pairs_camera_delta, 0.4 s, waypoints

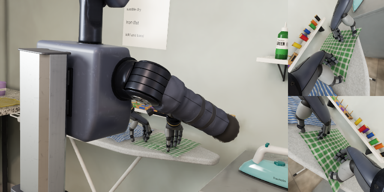R 110 223 1520, -7 98 19, 13 -18 97, 45, tips 15 17 124, 21 77 126, 4 77 125, -12 77 122, -28 80 109. L -21 200 1591, -7 98 19, -96 -1 -28, 45, tips 15 -17 124, 21 -76 126, 4 -77 125, -12 -77 122, -28 -79 109. Base. Camera 1403, 7 -98 -19

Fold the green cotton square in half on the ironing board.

R: position x=-1 y=+10 z=+2 rotation rx=+0.0 ry=+0.5 rz=+0.1 grip=+1 thumb thumb_x=+0 thumb_y=+0 thumb_z=+0 index index_x=+0 index_y=-1 index_z=+0 middle middle_x=+0 middle_y=-1 middle_z=+0 ring ring_x=+0 ring_y=+0 ring_z=+0 little little_x=+0 little_y=-1 little_z=+0 | L: position x=+0 y=+11 z=+2 grip=+1 thumb thumb_x=+0 thumb_y=+0 thumb_z=+0 index index_x=+0 index_y=-1 index_z=+0 middle middle_x=+0 middle_y=+1 middle_z=+0 ring ring_x=+0 ring_y=-1 ring_z=+0 little little_x=+0 little_y=-1 little_z=+0
